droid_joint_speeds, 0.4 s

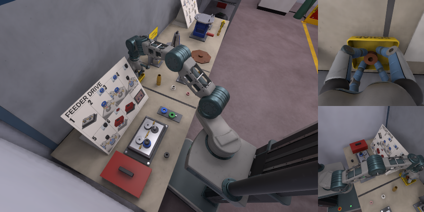R joints 31 -29 55 52 2 67 -61, 747 -112 810, 10 -2 -99, 55 84 4, 33, tips 0 -26 157, 32 0 163, 0 26 157, -32 0 163. Torso joints 491. Base. Camera 209 423 1529, 28 -50 -82, -81 -59 7

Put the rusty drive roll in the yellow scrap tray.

[0.00, 0.00, 0.00, 0.01, 0.00, 0.00, 0.00, 0.74, 0.000, -0.062, 0.016, 0.018, 0.000, 0.001, 0.000, 0.080, 0.032, -0.016, 0.000, -0.002, 0.000, 0.000, 0.000, 0.000]
